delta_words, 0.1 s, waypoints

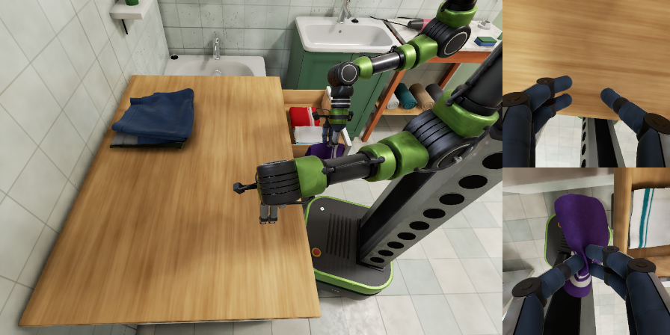R 304 664 656, 0 100 0, -3 0 100, 2, tips 0 -11 145, 12 8 146, -12 8 145. L 59 611 344, 0 100 0, -6 0 100, 32, tips 0 25 145, 12 -24 147, -12 -24 146. Base. Camera 1564, 3 78 62, 100 -3 0

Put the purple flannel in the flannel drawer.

R down 17 away 1 tipaway 0 close 2t500522488i500484492m500484493 L down 1 close 1t500500500i500500500m500501501 B500500500
